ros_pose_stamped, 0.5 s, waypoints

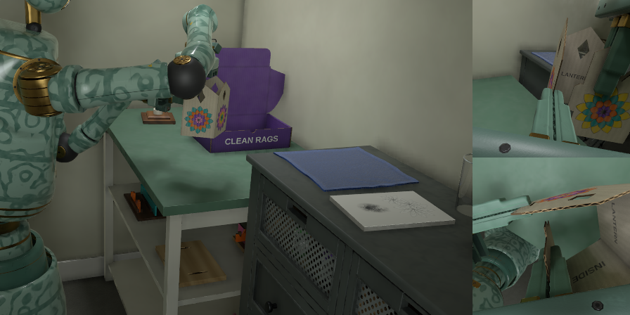R 512 -139 246, -1 6 -100, 68 -73 -5, 1. L 540 -81 220, 68 -73 -6, -73 -68 -1, 0. Base. Camera -98 -1514 615, 46 83 -33, 89 -46 7
right_pose: {position: {x: 0.5123, y: -0.1389, z: 0.2463}, orientation: {x: -0.931, y: -0.364, z: -0.004, w: 0.029}}
right_gripper: {position: 0.0012}
left_pose: {position: {x: 0.5398, y: -0.0811, z: 0.2202}, orientation: {x: 0.667, y: -0.293, z: 0.629, w: 0.270}}
left_gripper: {position: 0.0004}
base: {forward: 0.0000, left: 0.0000, turn_left: 0.000}

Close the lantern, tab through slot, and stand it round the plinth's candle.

right_pose: {position: {x: 0.5198, y: -0.1232, z: 0.2478}, orientation: {x: -0.931, y: -0.364, z: -0.005, w: 0.032}}
right_gripper: {position: 0.0000}
left_pose: {position: {x: 0.5395, y: -0.0810, z: 0.2198}, orientation: {x: 0.667, y: -0.293, z: 0.629, w: 0.271}}
left_gripper: {position: 0.0005}
